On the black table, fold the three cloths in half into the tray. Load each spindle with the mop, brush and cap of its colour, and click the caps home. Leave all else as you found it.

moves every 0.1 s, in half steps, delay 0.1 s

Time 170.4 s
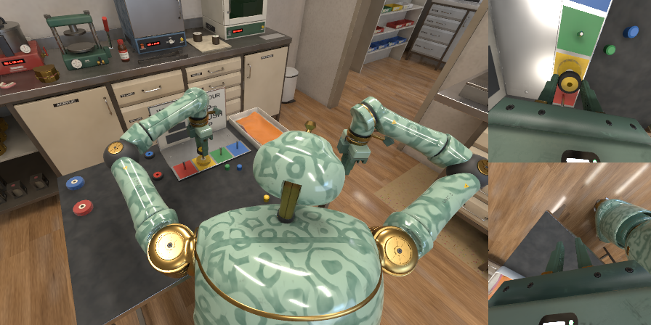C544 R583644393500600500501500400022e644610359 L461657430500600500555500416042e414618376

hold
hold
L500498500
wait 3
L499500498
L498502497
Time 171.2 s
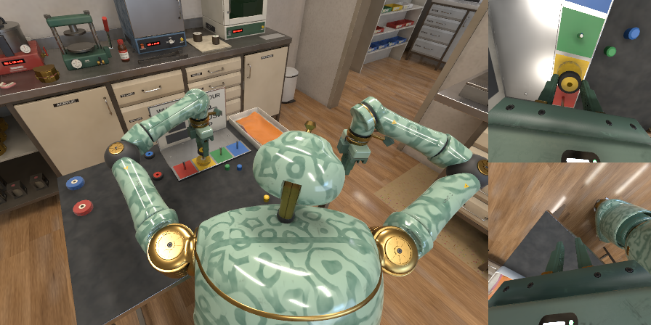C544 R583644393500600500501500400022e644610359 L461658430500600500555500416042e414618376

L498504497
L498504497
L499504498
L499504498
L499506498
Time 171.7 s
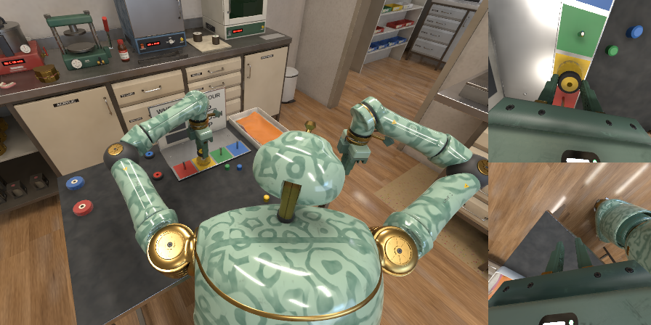C544 R583644393500600500501500400022e644610359 L460659429500600500555500416042e414619376

L501508497
L502508499
L500508500
L500508500
L499510498
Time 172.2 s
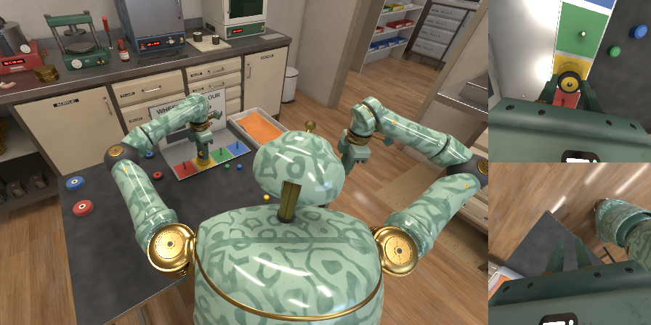C544 R583644393500600500501500400022e644610359 L460662429500600500555500416042e413621376

L501510497
L502510499
L500508500
L499508498
L499506498
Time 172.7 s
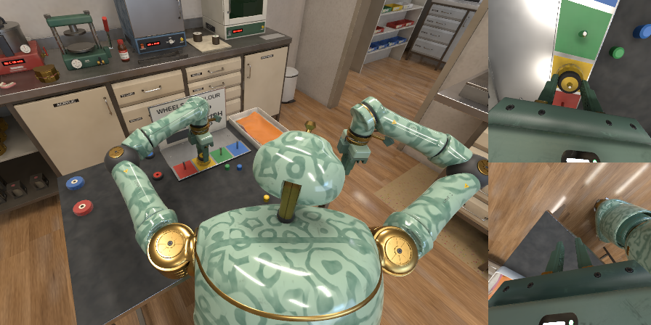C544 R583644393500600500501500400022e644610359 L460665429500600500555500416042e413622376

hold
hold
L500500500500500500534
hold
hold
L501498497
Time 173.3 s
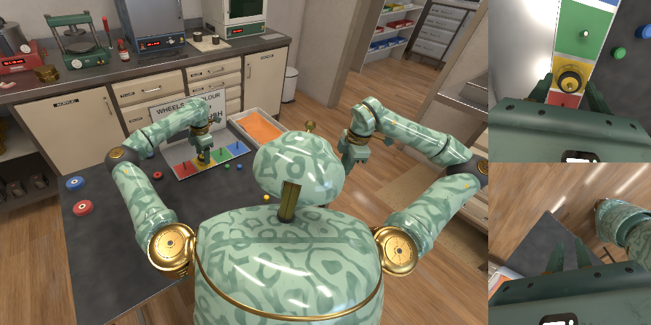C544 R583644393500600500501500400022e644610359 L460666429500600500555500416076e413623376

L501496497
L499484498
L495472496
L480468485
L460472474
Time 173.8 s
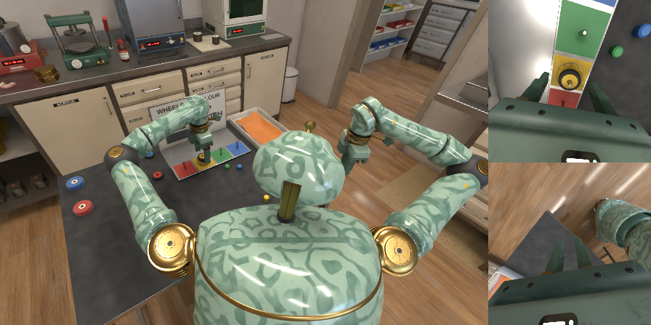C544 R583644393500600500501500400022e644610359 L459662429500600500555500416076e412620374

L438482462
L426494451
L419498448
L419498448
L417500452
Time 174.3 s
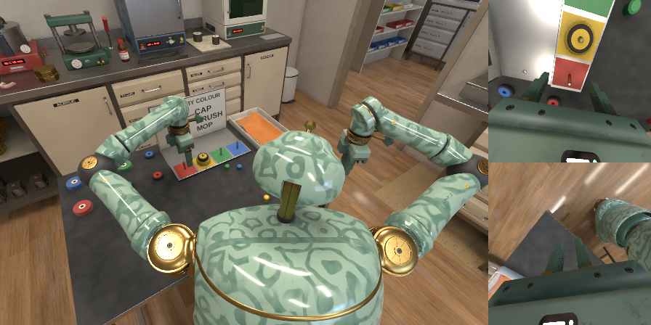C544 R583644393500600500501500400022e644610359 L441659417500600500555500416076e397621358

L412500458
L408500468
L408502475
L407504480
L405502484
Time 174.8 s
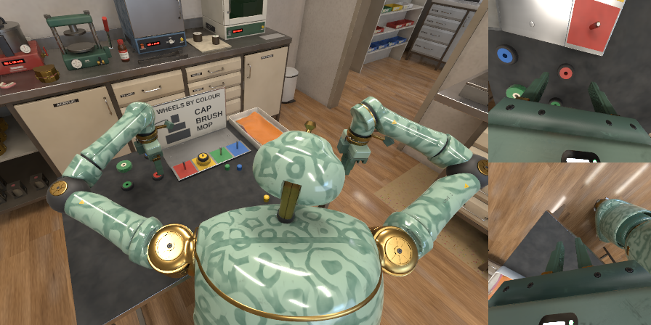C544 R583644393500600500501500400022e644610359 L416659408500600500555500416076e388625343

L405502484
L405502484
L405502484
L405502484
L406502486
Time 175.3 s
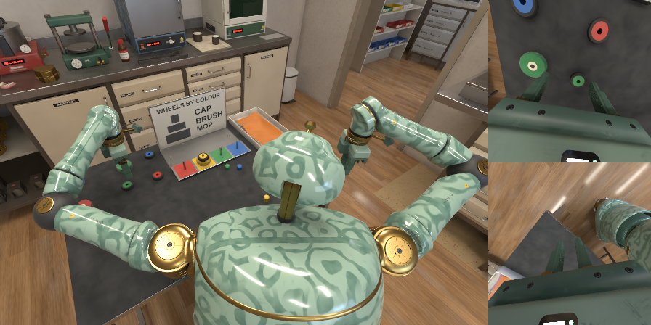C544 R583644393500600500501500400022e644610359 L389660404501600500555500416076e385628335

L406502486
L406502486
L406502486
L406502486
L409504487
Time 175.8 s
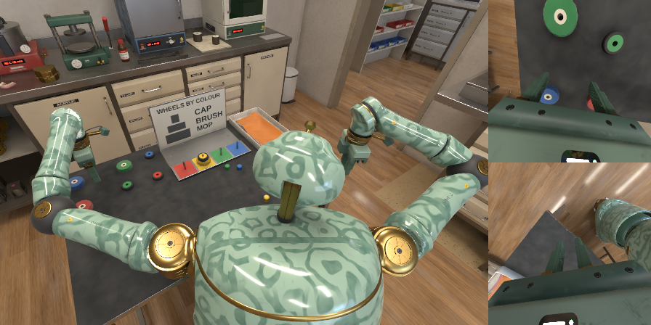C544 R583644393500600500501500400022e644610359 L363661400501600500555500416076e386629336

L422514488
L441528491
L464538497
L487540502
L497534499
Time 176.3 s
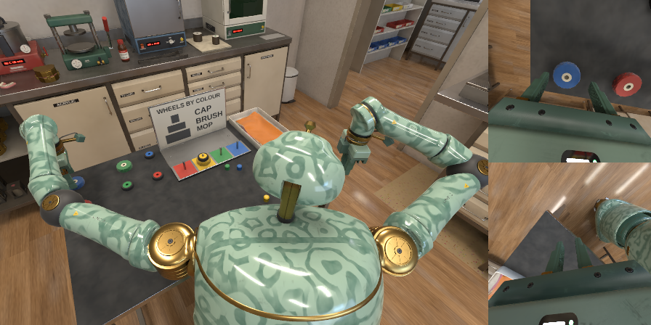C544 R583644393500600500501500400022e644610359 L347668398501600500555500416076e387630340

L500526500
L501514502
hold
hold
L501498497
